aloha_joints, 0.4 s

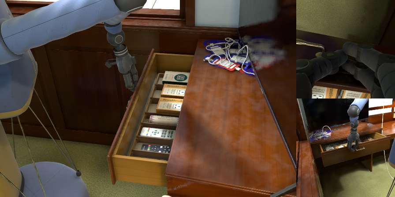R joints 110 8 -120 122 -63 -6 121, 589 55 792, 19 -4 -98, 18 98 -1, 0, tips 0 -8 176, 15 5 178, -15 4 177. Torso joints 594. Base. Camera 589 -1397 1823, 4 79 -61, 99 -9 -7
[1.927, 0.131, -2.099, 2.135, -1.095, -0.103, 2.106, 0.00, 0.000, -0.008, 0.176, 0.015, 0.005, 0.178, -0.015, 0.004, 0.177, 0.594, 0.000, 0.000, 0.000]

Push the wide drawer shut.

[1.924, 0.201, -2.139, 2.003, -1.062, -0.077, 1.913, 0.00, 0.000, -0.008, 0.176, 0.015, 0.005, 0.177, -0.015, 0.004, 0.178, 0.595, 0.000, 0.000, 0.000]
